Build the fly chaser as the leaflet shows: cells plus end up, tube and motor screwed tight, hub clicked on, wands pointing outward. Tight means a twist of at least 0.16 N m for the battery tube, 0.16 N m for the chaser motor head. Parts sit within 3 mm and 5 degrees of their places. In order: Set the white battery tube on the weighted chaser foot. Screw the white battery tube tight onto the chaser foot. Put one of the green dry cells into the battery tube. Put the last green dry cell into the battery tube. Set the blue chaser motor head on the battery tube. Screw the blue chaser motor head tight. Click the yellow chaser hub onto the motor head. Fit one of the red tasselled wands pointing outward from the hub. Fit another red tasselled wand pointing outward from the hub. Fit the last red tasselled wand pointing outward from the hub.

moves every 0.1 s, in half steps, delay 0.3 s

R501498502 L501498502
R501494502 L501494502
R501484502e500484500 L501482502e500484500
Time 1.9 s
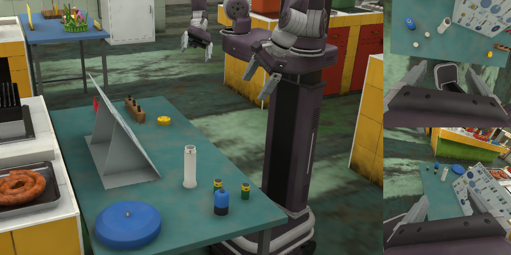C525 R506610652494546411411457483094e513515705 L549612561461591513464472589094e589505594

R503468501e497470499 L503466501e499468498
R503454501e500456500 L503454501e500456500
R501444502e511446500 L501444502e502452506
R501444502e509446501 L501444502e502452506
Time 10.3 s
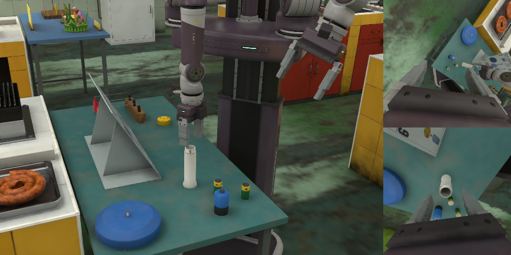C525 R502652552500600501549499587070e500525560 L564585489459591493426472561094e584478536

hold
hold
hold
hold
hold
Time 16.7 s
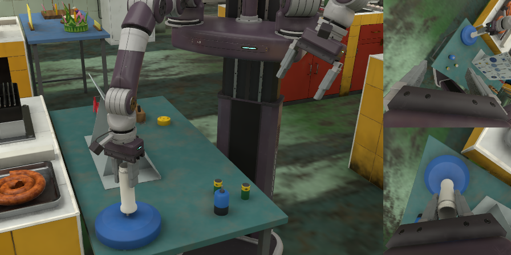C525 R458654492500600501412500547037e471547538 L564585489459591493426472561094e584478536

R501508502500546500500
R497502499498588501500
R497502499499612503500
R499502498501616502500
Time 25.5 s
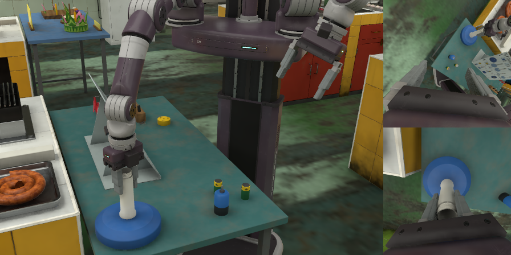C525 R458659493500600499579501562036e471552539 L564584489459591493426472561094e584478536

R498498494502618499500
R498498494500618500500
R496498495500618500500
R496498495501618502500
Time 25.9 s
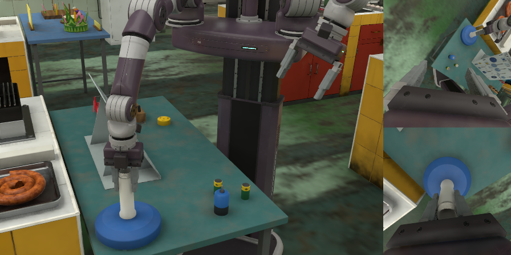C525 R458659493500600500599500483036e471552539 L564585489459591493426472561094e584478536

R496498495501616502500
R494498496501616502500
R494498496503618501500
R495498498503618501500
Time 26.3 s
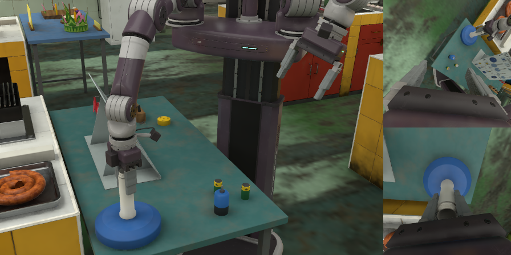C525 R459659492500600500553500415036e471552539 L564585489459591493426472561094e584478536

R495498498503618501500
R495496498503618501500
R496496500504618500500
R496496500504618500500
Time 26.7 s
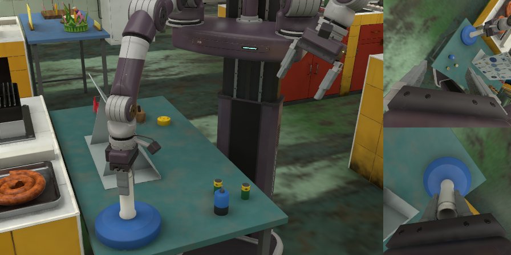C525 R459659492500600499483499401036e471552539 L564585489459591493426472561094e584478536

R496496500504618500500
R496496500504610500500
R496496500504572499500
hold
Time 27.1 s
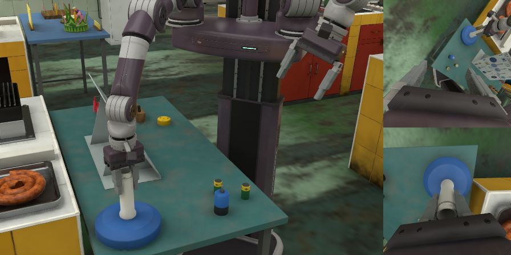C525 R459659492500600499416499446036e471552539 L564585489459591493426472561094e584478536

R498496501502506499500
hold
hold
R498496501502500499512
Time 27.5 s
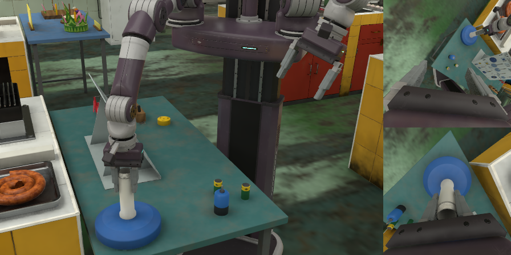C525 R458659492500600499400500506036e471552539 L564585489459591493426472561094e584478536

hold
hold
hold
R499498503500494500500
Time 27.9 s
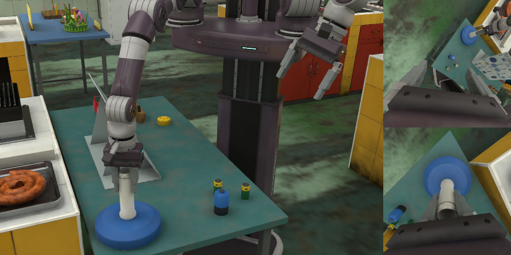C525 R458659492500600499400500506047e471552539 L564585489459591493426472561094e584478536

R499498503500454500500
R501498502499412498500
R501498502499388498500
R499498503499384498500
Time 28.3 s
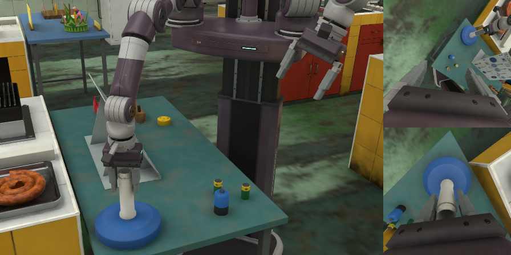C525 R458659492500600500400500506048e471552539 L564585489459591493426472561094e584478536

R499498503499384498500
R501498502499384498500
R501498502499384498500
R501498502499384498500
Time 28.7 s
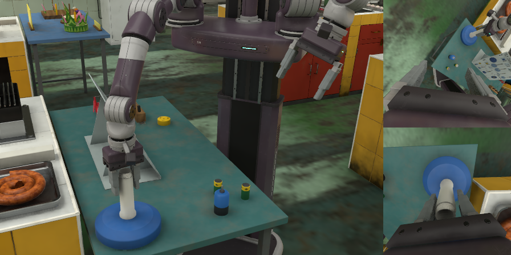C525 R458659492500600501422500438048e471553539 L564585489459591493426472561094e584478536

R500498504499384498500
R500498504499384498500
R499498503499384498500
R501498502499384498500
